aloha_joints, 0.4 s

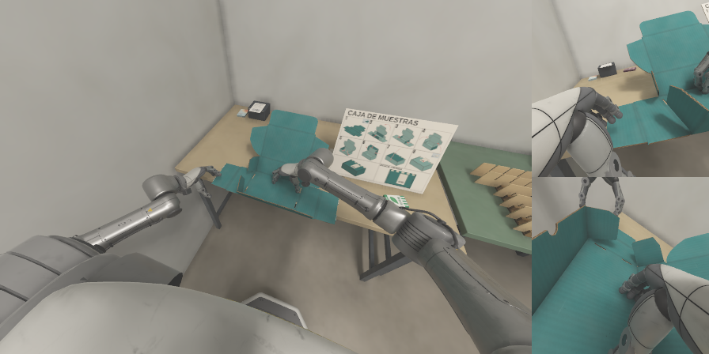R joints 53 17 -63 83 60 -55 -9, 621 108 798, 0 0 -100, 25 97 0, 98, tips 9 -6 134, 25 108 135, 5 108 135, -11 109 131. L joints -16 56 -14 119 24 -28 55, 505 405 822, 29 -37 -88, -96 -15 -25, 89, tips 10 1 133, 25 -103 135, 7 -104 136, -11 -104 131. Torso joints 743. Base. Camera 127 28 1438, 61 22 -76, 33 -94 0
[-0.280, 0.972, -0.246, 2.069, 0.417, -0.482, 0.965, 0.85, 0.010, 0.001, 0.133, 0.025, -0.103, 0.135, 0.007, -0.104, 0.136, -0.011, -0.104, 0.131, 0.924, 0.303, -1.092, 1.456, 1.044, -0.953, -0.155, 0.95, 0.009, -0.006, 0.134, 0.025, 0.108, 0.135, 0.005, 0.108, 0.135, -0.011, 0.109, 0.131, 0.743, 0.000, 0.000, 0.000]

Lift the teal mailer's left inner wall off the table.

[-0.432, 0.577, -0.100, 1.987, 0.198, -0.282, 0.923, 0.85, 0.011, 0.001, 0.133, 0.024, -0.104, 0.135, 0.007, -0.103, 0.136, -0.011, -0.104, 0.131, 0.929, 0.294, -1.100, 1.429, 1.072, -0.948, -0.200, 0.95, 0.009, -0.006, 0.134, 0.025, 0.109, 0.135, 0.007, 0.109, 0.136, -0.011, 0.109, 0.131, 0.742, 0.000, 0.000, 0.000]
